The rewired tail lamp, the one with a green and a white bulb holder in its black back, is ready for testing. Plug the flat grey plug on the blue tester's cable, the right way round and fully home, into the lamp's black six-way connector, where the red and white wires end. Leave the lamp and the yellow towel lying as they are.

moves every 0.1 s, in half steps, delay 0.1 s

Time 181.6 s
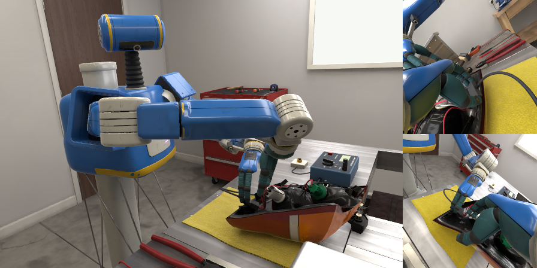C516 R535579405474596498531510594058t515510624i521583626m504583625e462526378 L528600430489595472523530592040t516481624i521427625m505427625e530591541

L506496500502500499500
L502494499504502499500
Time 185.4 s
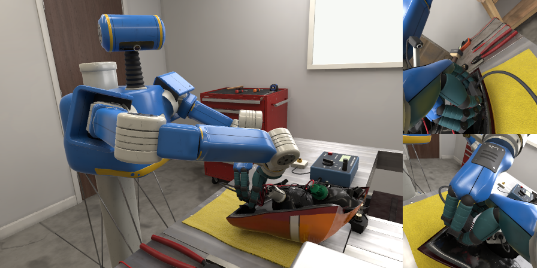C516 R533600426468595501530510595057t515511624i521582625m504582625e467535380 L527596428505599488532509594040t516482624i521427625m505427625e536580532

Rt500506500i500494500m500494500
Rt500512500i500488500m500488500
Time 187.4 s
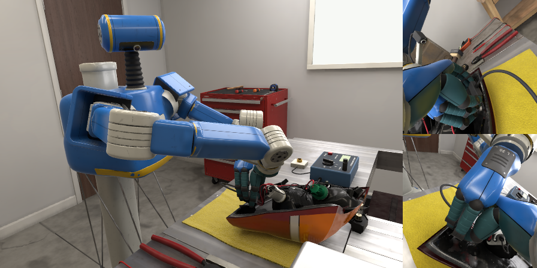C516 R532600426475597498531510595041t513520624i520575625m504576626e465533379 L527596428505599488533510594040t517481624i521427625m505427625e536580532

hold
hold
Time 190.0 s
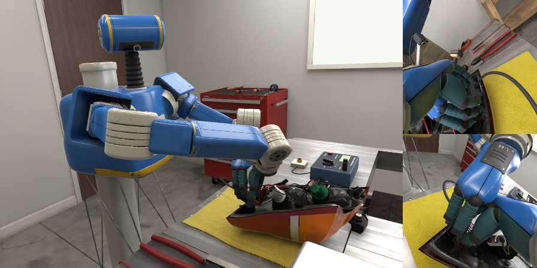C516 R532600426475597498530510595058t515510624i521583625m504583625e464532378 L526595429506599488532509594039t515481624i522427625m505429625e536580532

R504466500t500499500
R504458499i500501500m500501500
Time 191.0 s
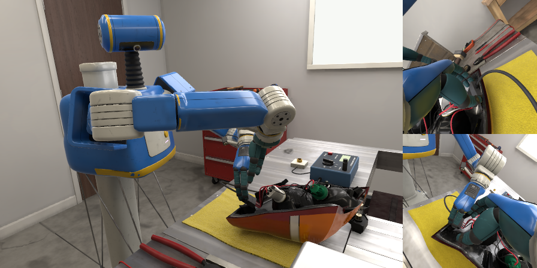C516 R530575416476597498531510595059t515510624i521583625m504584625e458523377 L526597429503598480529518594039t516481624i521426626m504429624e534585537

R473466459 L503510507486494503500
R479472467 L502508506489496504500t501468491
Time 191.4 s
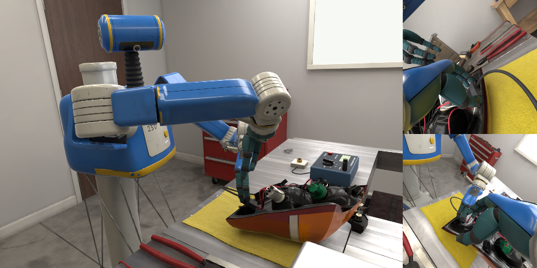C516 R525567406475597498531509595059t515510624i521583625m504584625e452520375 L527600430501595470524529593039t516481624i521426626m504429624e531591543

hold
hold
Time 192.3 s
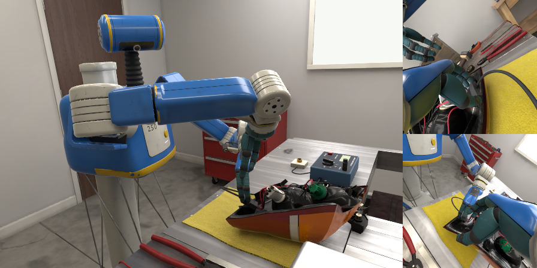C516 R524567406475597498530510595059t515510624i521583625m504584625e451520375 L528600430502595469524529593039t515481624i521427626m504429624e531591543

Lt500483497i500511498m501505499
Lt500499500i500501500m500501500
Lt500502500i500498500m500498500
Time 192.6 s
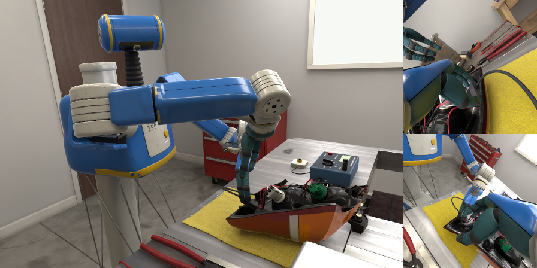C516 R524567406475597498530510595059t515510624i521584625m504584625e451520375 L528600430502595469524529593039t515482625i521426626m504429624e531591543

Lt500504500i499496500m500495500
Lt500509499i500490499m500488500
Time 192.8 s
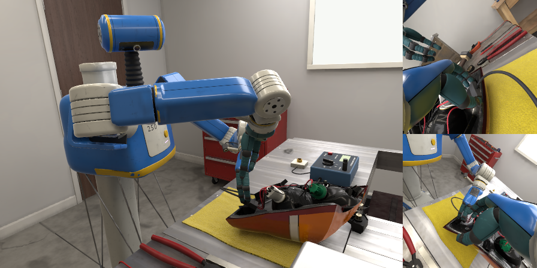C516 R524567406475597498530510595059t515510624i521583625m504584625e451520375 L528600430502595469524529593042t515484625i521425626m504428624e531591543

Lm500488501
Lt500505500i501495500m500493501
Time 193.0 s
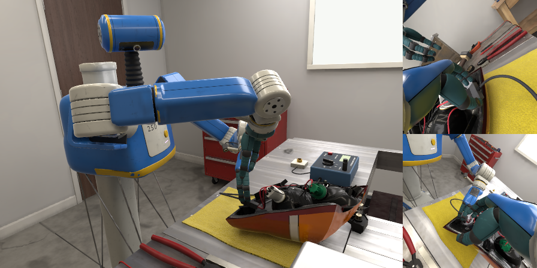C516 R524567406475597498530510595059t515510624i521583625m504584625e451520375 L528600430501595469524529593053t515488624i521419626m504421624e531591543

L499498503t500500501
L497492503t500498500i500501500
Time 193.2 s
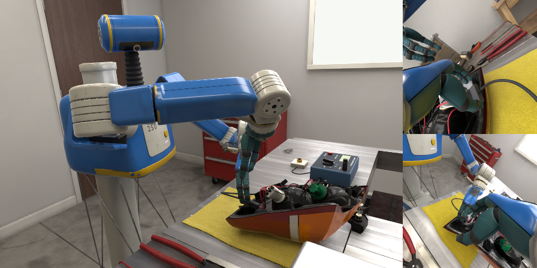C516 R524567406475597498530510595059t515510624i521583625m504584625e451520375 L528600430501595470524529593060t515491624i521416625m504416625e531591543

L498484507t500498500
L498470511t501500500i500499500m500499500
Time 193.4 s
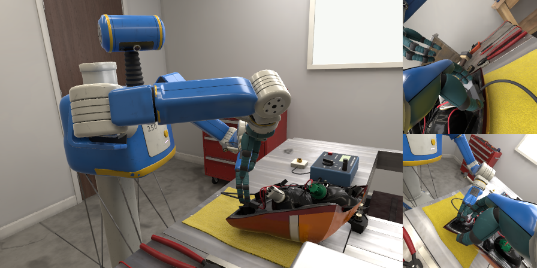C516 R524567406475597498530510595059t515510624i521584625m504584625e451520375 L527599430501595469524529592058t515490624i521417625m504417625e531591543

L493460516497500499500t500501500i500499500
L489450521496500495500i500499500
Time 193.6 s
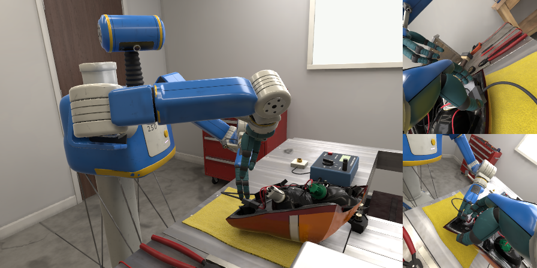C516 R524567405475597498530510595059t515510624i521583625m504584625e451520375 L527596431502595469524529592059t515490624i521416625m504416625e531590543

L483440528496500491500
L476426533495500487500
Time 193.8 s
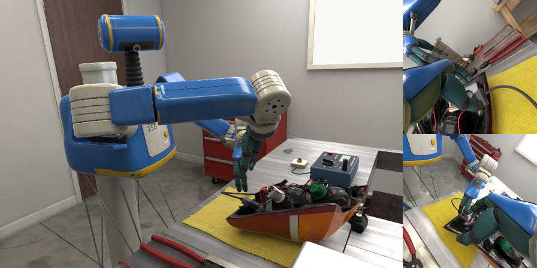C516 R524567405475597498530510595059t515510624i521584625m504584625e451520375 L526591434504595468525530592059t515490624i521416625m504416625e532589544

L471420535494500483500
L469422536495500482500e515474501
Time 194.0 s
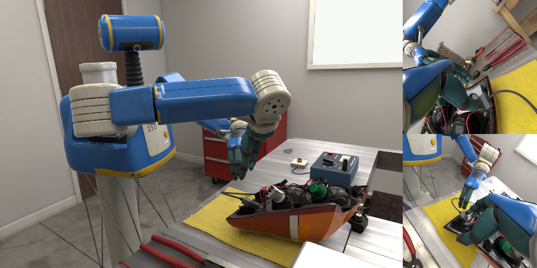C516 R524567406475597498530510595059t515510624i521584625m504584625e451520375 L523582437509594466527531591060t515491624i521416625m504416625e534586545

L468428534495500482500
L473438530494500485500
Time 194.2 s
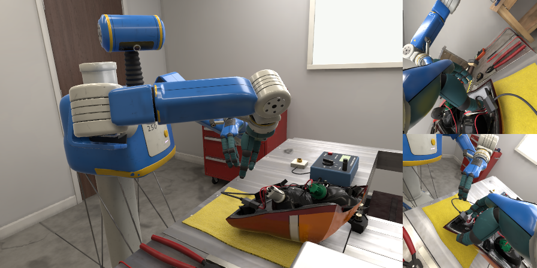C516 R524567406475597498530510595059t515510624i521584625m504584625e451520375 L520574440515592464529531591060t515491624i521416625m504416625e536583546

L478448526495500487500
L484464519496500491500
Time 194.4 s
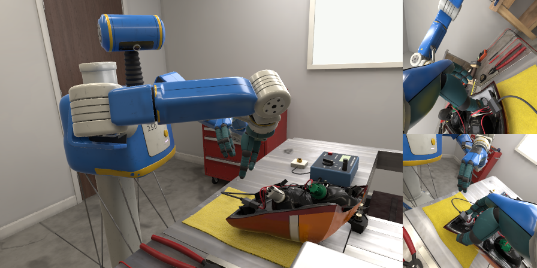C516 R524567405475597498530510595059t515510624i521583625m504584625e451520375 L518568443521590462530531590060t515491624i521416625m504416625e538580546

L493482509
L497494503
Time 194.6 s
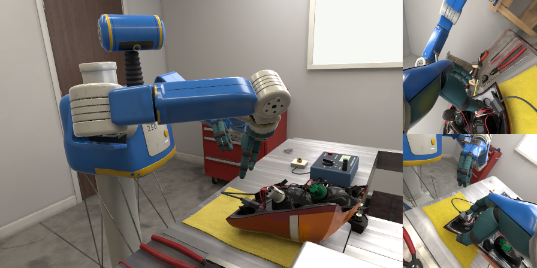C516 R524567406475597498530510595059t515510624i521583625m504584625e451520375 L516565445523589461531531590060t515491624i521416625m504416625e539578546

hold
hold
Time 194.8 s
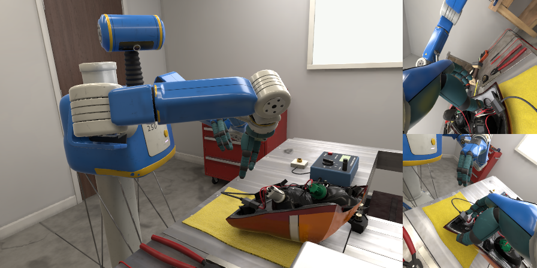C516 R524567406475597498530510595059t515510624i521584625m504584625e451520375 L516565445523589461531531590060t515491624i521416625m504416625e539578546

hold
hold
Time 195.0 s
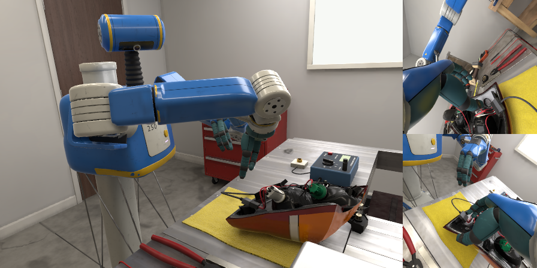C516 R524567406475597498530510595059t515510624i521583625m504584625e451520375 L516565445523589461531531590060t515491624i521416625m504416625e539578546

hold
hold
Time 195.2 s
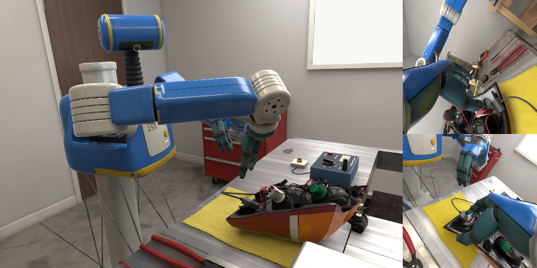C516 R524567406475597498530510595059t515510624i521583625m504584625e451520375 L516565445523589461531531590060t515491624i521416625m504416625e539578546

hold
hold
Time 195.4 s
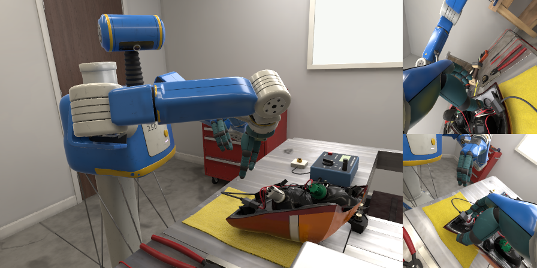C516 R524567406475597498530510595059t515510624i521584625m504584625e451520375 L516565445523589461531531590060t515491624i521416625m504416625e539578545

done
